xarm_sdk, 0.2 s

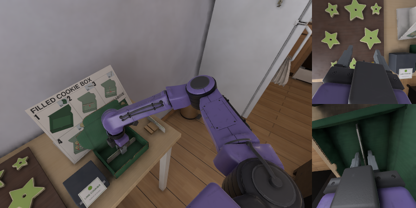R 503 -142 28, 0 0 -100, 98 17 0, 24. L 477 291 187, 47 0 -88, 0 -100 0, 66. Base. Head -38 44. Camera 115 -50 671, 57 -44 -69, -61 -79 0
right.set_servo_cartesian([502.5, -142.5, 28.1, 179.9, -0.2, 100.0])
right.set_gripper_position(219)
left.set_servo_cartesian([477.1, 290.7, 187.5, 179.9, -28.1, -0.2])
left.set_gripper_position(597)
base.move(0.0, 0.0, 0.0)
head.move(-37.5, 44.0)

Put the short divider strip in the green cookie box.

right.set_servo_cartesian([502.1, -142.3, 27.9, 179.8, -0.2, 100.1])
left.set_servo_cartesian([477.1, 290.8, 187.7, 179.9, -28.1, -0.2])
base.move(0.1, 0.0, 0.0)
